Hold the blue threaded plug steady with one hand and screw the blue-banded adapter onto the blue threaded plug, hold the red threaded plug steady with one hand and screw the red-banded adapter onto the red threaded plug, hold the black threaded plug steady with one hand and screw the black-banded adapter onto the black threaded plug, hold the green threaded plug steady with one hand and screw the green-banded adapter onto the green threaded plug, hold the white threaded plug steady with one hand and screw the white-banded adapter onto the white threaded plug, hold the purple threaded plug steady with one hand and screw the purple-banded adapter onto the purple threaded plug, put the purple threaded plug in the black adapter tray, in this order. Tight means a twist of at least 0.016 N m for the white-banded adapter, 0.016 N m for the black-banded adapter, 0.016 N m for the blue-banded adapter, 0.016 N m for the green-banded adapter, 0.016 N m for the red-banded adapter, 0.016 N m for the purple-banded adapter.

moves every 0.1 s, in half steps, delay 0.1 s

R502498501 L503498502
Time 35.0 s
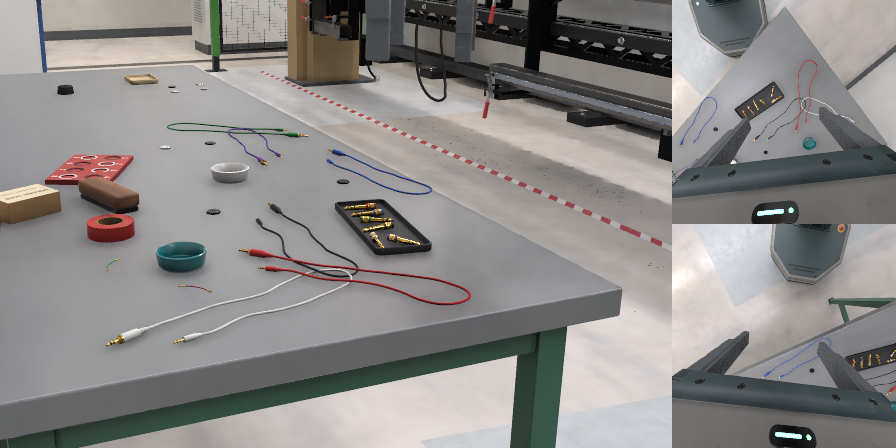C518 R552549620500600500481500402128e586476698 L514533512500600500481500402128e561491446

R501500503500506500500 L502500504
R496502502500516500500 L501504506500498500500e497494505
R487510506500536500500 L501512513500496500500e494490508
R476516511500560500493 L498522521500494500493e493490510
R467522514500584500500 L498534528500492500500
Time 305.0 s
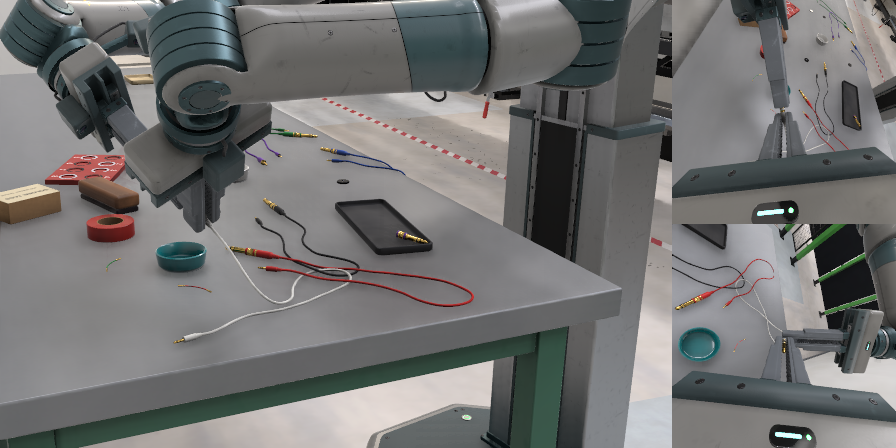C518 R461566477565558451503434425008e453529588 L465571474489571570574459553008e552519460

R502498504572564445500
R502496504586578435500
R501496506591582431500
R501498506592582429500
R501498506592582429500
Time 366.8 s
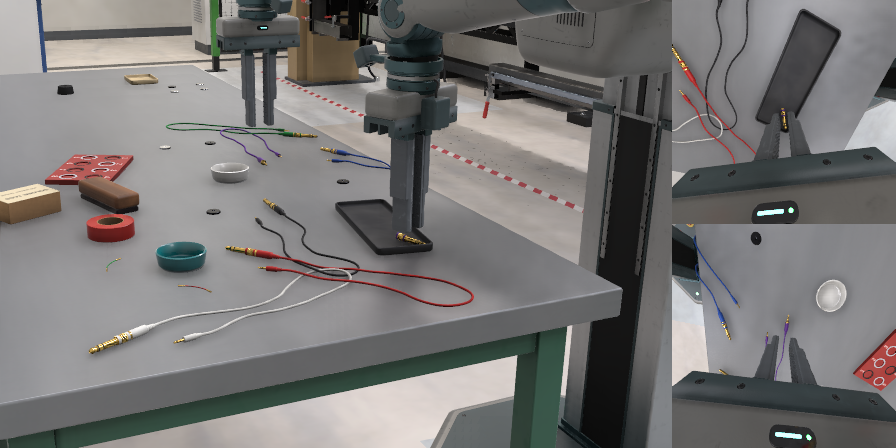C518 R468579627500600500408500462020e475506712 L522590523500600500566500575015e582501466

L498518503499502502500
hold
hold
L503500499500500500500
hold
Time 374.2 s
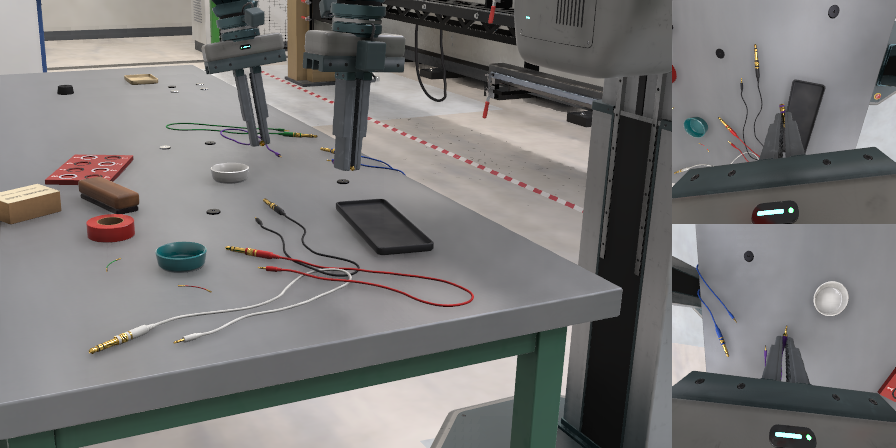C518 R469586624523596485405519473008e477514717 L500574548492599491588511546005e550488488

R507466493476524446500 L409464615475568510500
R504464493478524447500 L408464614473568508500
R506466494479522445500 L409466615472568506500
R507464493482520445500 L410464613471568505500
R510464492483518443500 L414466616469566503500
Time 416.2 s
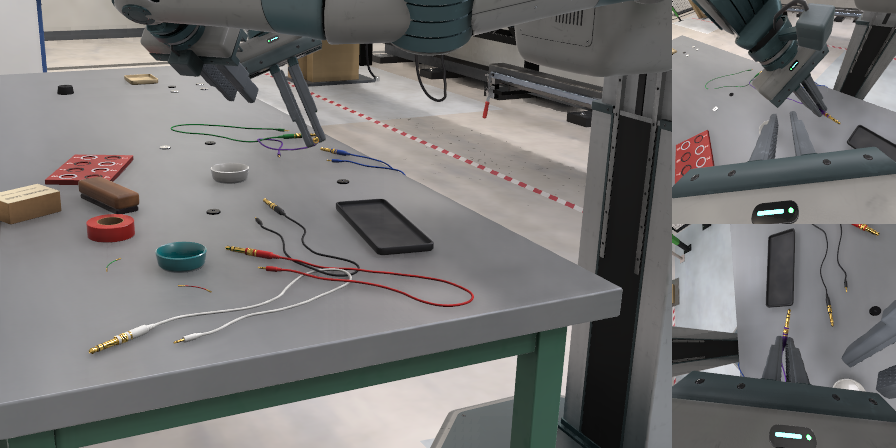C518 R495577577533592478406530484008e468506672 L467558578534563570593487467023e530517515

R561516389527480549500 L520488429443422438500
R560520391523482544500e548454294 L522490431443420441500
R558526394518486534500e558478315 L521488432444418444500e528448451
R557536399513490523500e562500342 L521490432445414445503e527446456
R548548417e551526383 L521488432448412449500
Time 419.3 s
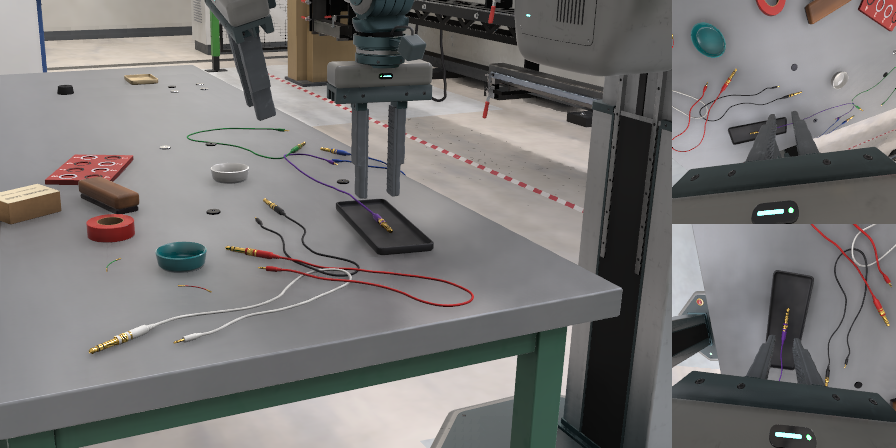C518 R514580544500600499404500473034e483496622 L476555535515593532448480583029e548487490

R501402503 L505502431463394480500
R502430504 L506502432463392483500
R501462503 L505502431466390487500
L508502431468390491500
L508502431470390495500
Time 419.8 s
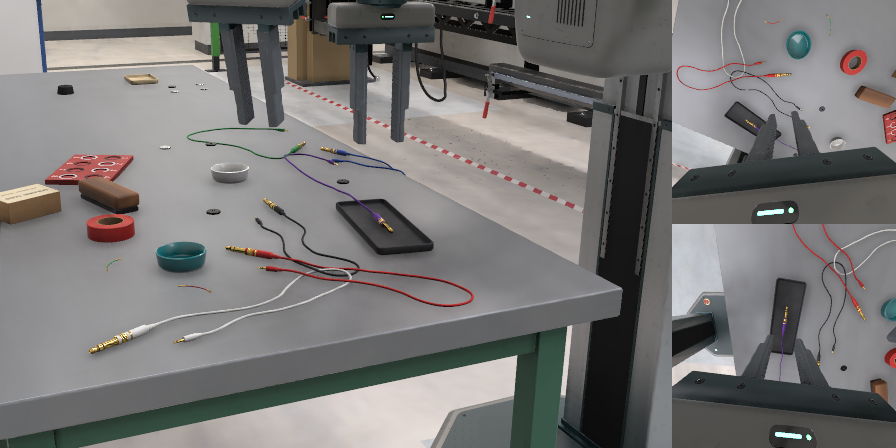C518 R514566544500600499404500473041e483488623 L477556522509598518405503530029e553479488

L506502432472390498500
L505502438476398501500
L505502446479408503500e512470501
L503500459483430503500
L504500472488452504500
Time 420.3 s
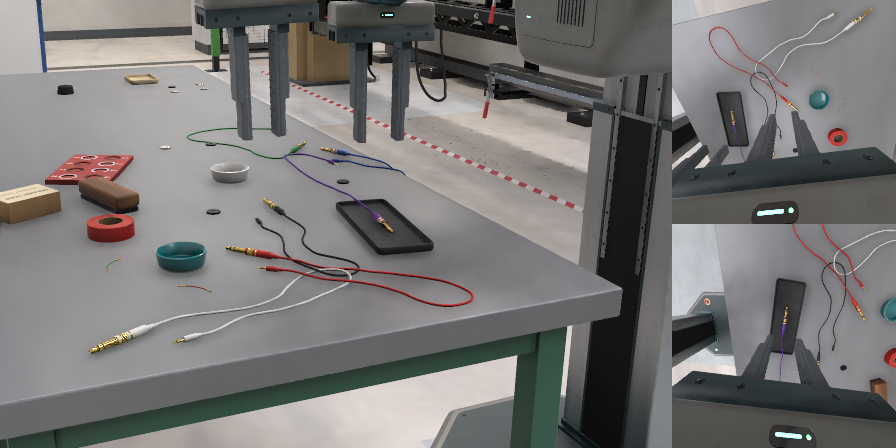C518 R514566544500600499404500473041e483488623 L478557507501600503412502453029e559470486

L503498488493474503500
hold
hold
hold
hold
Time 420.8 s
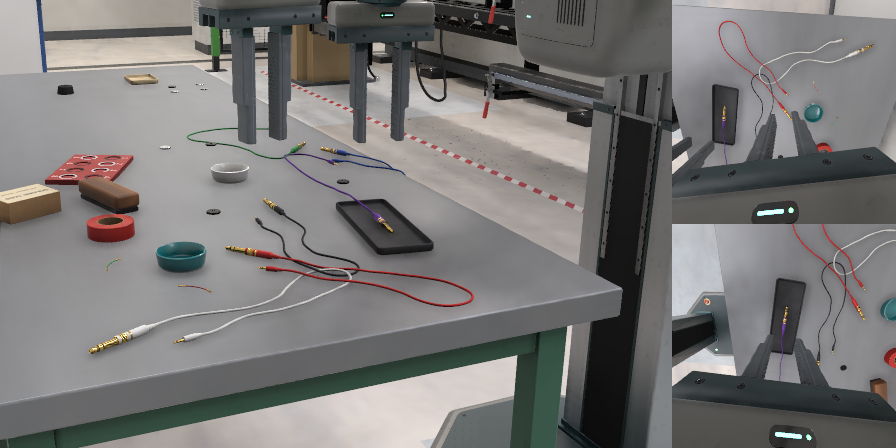C518 R514566544500600499404500473041e483488623 L479557505500600500418500443029e560469486

hold
hold
hold
hold
hold
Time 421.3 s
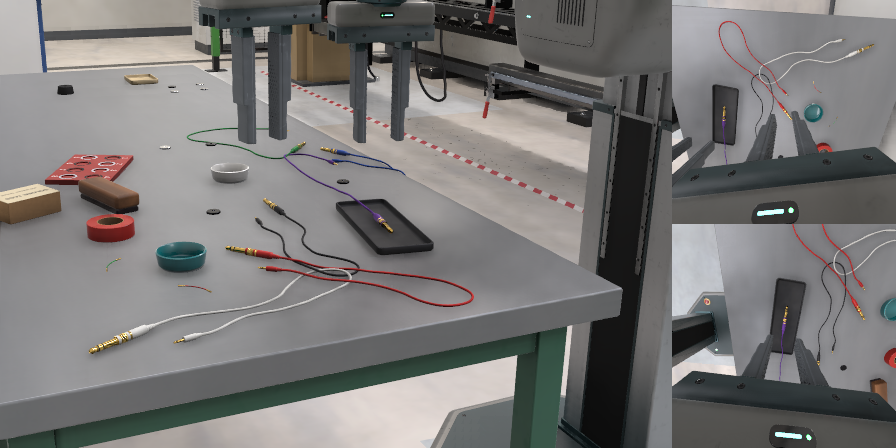C518 R514566544500600499404500473041e483488623 L479557505500600500418500443029e560469486

done
